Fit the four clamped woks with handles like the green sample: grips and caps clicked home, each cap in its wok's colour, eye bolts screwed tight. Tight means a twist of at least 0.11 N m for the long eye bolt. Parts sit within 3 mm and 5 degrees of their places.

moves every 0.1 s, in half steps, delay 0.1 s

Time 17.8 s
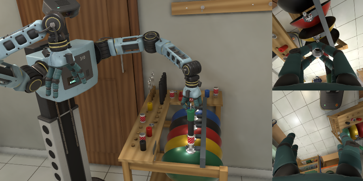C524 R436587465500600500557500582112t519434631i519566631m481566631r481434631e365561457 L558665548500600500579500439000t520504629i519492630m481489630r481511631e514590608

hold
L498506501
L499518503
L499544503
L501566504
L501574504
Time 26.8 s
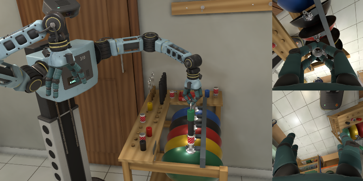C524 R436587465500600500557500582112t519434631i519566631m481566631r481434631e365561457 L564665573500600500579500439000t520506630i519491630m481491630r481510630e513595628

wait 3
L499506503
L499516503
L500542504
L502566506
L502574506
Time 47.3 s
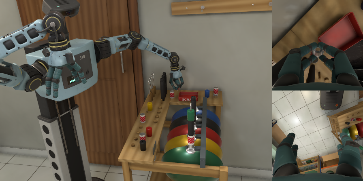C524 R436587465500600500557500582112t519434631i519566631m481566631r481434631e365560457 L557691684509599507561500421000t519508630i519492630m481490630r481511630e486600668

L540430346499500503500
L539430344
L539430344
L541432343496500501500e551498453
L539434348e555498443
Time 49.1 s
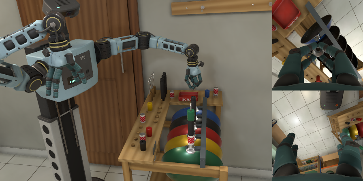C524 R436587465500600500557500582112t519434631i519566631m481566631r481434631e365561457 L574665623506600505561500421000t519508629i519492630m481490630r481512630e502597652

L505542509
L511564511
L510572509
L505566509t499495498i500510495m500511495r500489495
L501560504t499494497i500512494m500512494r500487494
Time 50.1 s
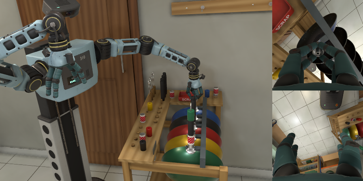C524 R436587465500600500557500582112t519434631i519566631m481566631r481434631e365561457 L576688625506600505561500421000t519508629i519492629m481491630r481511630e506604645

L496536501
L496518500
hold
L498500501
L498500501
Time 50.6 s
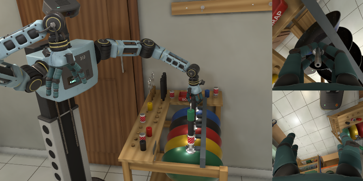C524 R436587465500600500557500582112t519434631i519566631m481566631r481434631e365561457 L576696625506600505561500421000t519508629i519492629m481491630r481511630e506607643

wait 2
L498496501r500487494
Lt499500499i500504497m500505497r500494497
L498494501t499512501i500490501m500491500r500507500
L497494499t499519502i500480502m500482501r500516501
L497484499t499519501i500479502m500481501r500517501
L497466499t500511501i500485501m500486501
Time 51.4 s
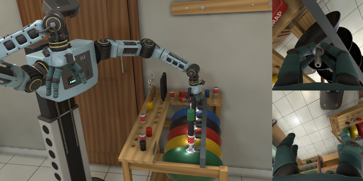C524 R436587465500600500557500582112t519434631i519566631m481566631r481434631e365561457 L576695625506600505561500421018t519519630i519484630m481483630r481518630e506607643

L498430501t500504500i500493500m500494500r500506500
L496398501i500498500
L487392511
L473406525498496501500
L450430549497490503500
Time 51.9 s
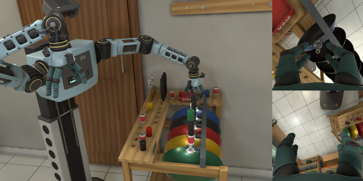C524 R436587465500600500557500582112t519434631i519566631m481566631r481434631e365561457 L576682625506600505561500421043t518529631i519471631m481471631r481529631e504602648

L429446572497484503500
L406454596497480503500
L390454610497478503500
Re500500500 L382452617496476506500e378490589
L379452621496476506500e369498577
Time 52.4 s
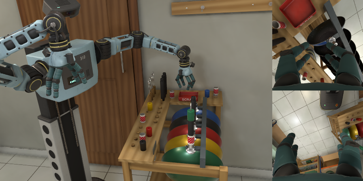C524 R436587465500600500557500582112t519434631i519566631m481566631r481434631e365561457 L562670640505600504569499427043t518529631i519471631m481471631r481529631e489597665

L379454621494474507500
L382456617496474506500
L393460607496478506500
L406464591498480505500
L433474566498486505500e433498515
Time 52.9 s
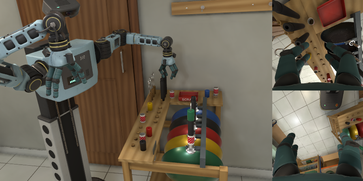C524 R436587465500600500557500582112t519434631i519566631m481566631r481434631e365561457 L538660664502600501580499440043t518529631i519471631m481471631r481529631e462596679

L456482542e455502504
L476490522
L488496509501498502500
hold
hold
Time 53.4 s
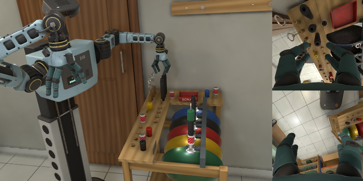C524 R436587465500600500557500582112t519434631i519566631m481566631r481434631e365561457 L529657673500600500584500446043t518529631i519471631m481471631r481529631e453596680

hold
L498498501
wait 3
L498514501t500495500i500505500m500504500r500496500
L498530501
L498552501t500495500i500505500m500504500r500496500
L498570501t500495500i500505500m500504500r500496500
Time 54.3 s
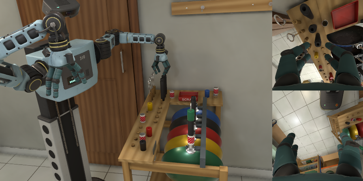C524 R436587465500600500557500582112t519434631i519566631m481566631r481434631e365561457 L529659673500600500584500446036t518526631i519474631m481473631r481527631e453596680

L498588501t500495500i500505500m500504500r500496500e514514497
L497600499t500495500i500505500m500504500r500496500
L497602499t500495500i500505500m500504500r500496500
L497592499t500495500i500505500m500504500r500496500
L496568501t500495500i500505500m500504500r500496500
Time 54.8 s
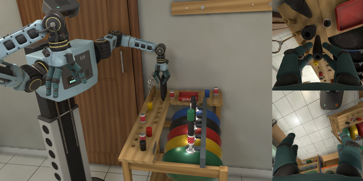C524 R436587465500600500557500582112t519434631i519566631m481566631r481434631e365561457 L529677673500600500584500446022t518518631i519481631m481479631r481522631e457598680

L496544501t500495500i500505500m500504500r500496500
L498522501t500495500i500505500m500504500r500496500
L497508499t500495500i500505500m500504500r500496500
Lt500495500i500505500m500504500r500496500
Lt500495500i500505500m500504500r500496500
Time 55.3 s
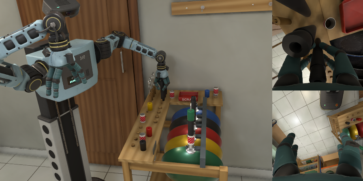C524 R436587465500600500557500582112t519434631i519566631m481566631r481434631e365561457 L529686673500600500584500446007t518511631i519488631m481484631r481516631e460599679

Lt500495500i500505500m500504500r500496500
Li500505500m500504500r500496500
Lm500499501r500496501
L498496501m500498500r500496500
L498480501t500495498i500507497m500505498r500496498
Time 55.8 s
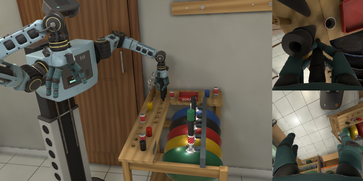C524 R436587465500600500557500582112t519434631i519566631m481566631r481434631e365561457 L529686673500600500584500446000t518506632i519492632m481488631r481511631e460599679

L497458499t500491496i500513494m500512495r500490495e480502503
L500426496t500488494i500518491m500517493r500486493
L505404490t500490495i500515492m500513495r500489495
L521412475t500492496i500513493m500509496r500492496
L540434453t500490495i500515492m500510495r500491495
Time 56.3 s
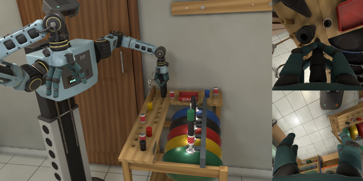C524 R436587465500600500557500582112t519434631i519566631m481566631r481434631e365560457 L530677673500600500584500446000t519505631i519493632m481493629r481507629e457598680

L568454425t500489495i500517492m500511495r500489495e571502484
L589460402i500518491m500512494r500489494e597502474
L604458386e613504459
L610456377
L611456375r500489495
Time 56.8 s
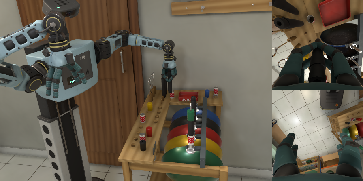C524 R436587465500600500557500582112t519434631i519566631m481566631r481434631e365561457 L544666658500600500584500446000t519504631i519493631m481493629r481506629e471597676

L609456375
L598460386
L585464402
L561474430
L539482455
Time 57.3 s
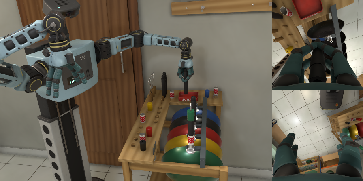C524 R436587465500600500557500582112t519434631i519566631m481566631r481434631e365561457 L566658634499600500584501446000t519504631i519493631m481493629r481506629e494596661

L517490478
hold
hold
hold
hold
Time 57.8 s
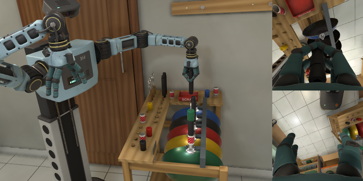C524 R436587465500600500557500582112t519434631i519566631m481566631r481434631e365561457 L571656628500600500584500446000t519504631i519493631m481493629r481506629e499596655

hold
L497498499
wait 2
L504500499
L511502494
L522506490
L529508485e527496464
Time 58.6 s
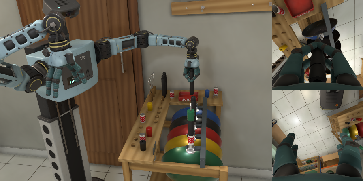C524 R436587465500600500557500582112t519434631i519566631m481566631r481434631e365561457 L572656628500600500584500446000t519504631i519493631m481493629r481506629e500596655

L525510486e525498469
L516512492e515498477
L506518498e508502488
L499526498
L496538500
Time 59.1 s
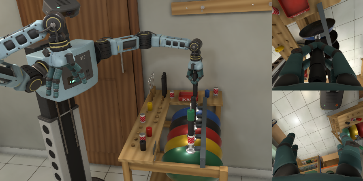C524 R436587465500600500557500582112t519434631i519566631m481566631r481434631e365561457 L577659626500600500584500446000t519504631i519493631m481493629r481506629e504596649

L495550498
L495562498
L496566495
L496562495
L497552497
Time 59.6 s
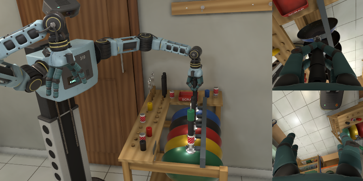C524 R436587465500600500557500582112t519434631i519566631m481566631r481434631e365561457 L576671625500600500584500446000t519504631i519493631m481493629r481506629e504599648

L496544500
L496538500
L496534500
L498536501m500511495
L500530500
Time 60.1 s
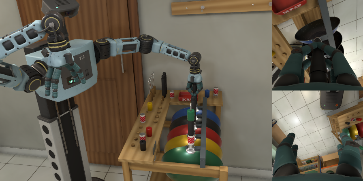C524 R435587465500600500557500582112t519434631i519566631m481566631r481434631e365561457 L576679625500600500584500446000t520504631i519493631m481494629r481506629e505602646

L500526500
hold
hold
hold
L498516501
L498508501
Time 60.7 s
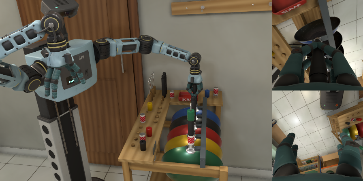C524 R435587465500600500557500583112t519434631i519566631m481566631r481434631e365561457 L576679625501600500584499446000t520504631i519493631m481494629r481505629e506602645

L497500499
L497492499
L497492499
hold
hold
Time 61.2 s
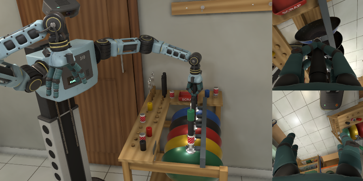C524 R436587465500600500557500582112t519434631i519566631m481566631r481434631e365561457 L576679625500600500584500446000t520504631i519493631m481494629r481506629e505602646

hold
L497496499t499492496i500514493m500508496r500492496
L497498499t499505499i500500497m500496500r500504500
Lt499520500i500484500m500482502r500518502
L499496498t499524500i500478500m500478502r500523502
L499484498t499521500i500479500m500481501r500523501
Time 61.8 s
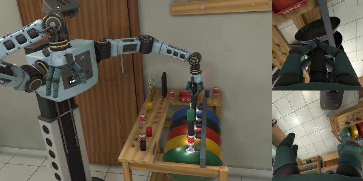C524 R436587465500600500557500582112t519434631i519566631m481566631r481434631e365561457 L576679625500600500584500446014t519516631i519486631m481485630r481514630e505602646

L497466499t500509500i500489500m500490500r500511500
L496430501t500502500m500496500
L496400501
L496376501r500499500
L495374504
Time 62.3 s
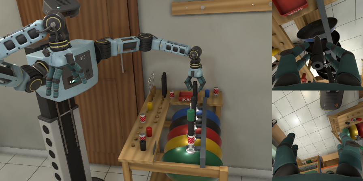C524 R436587465500600500557500582112t519434631i519566631m481566631r481434631e365561457 L576667625500600500584500446042t518529631i519471631m481471631r481530631e504599648

L489400517500506500500
L479438534500514500500
L463484565501524502500
L450520594501534502500
L436542620501544502500
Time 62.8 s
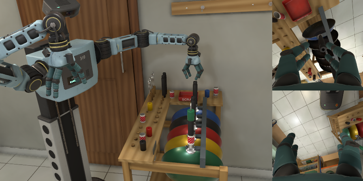C524 R436587465500600500557500582112t519434631i519566631m481566631r481434631e365561457 L573652631501600500579499439042t518529631i519471631m481471631r481529631e500595654

L429554634500550500500
L424560638500552500500
Re500500500 L426564637500552500500e423510557
L428574632500552500500
L432584626500552500500
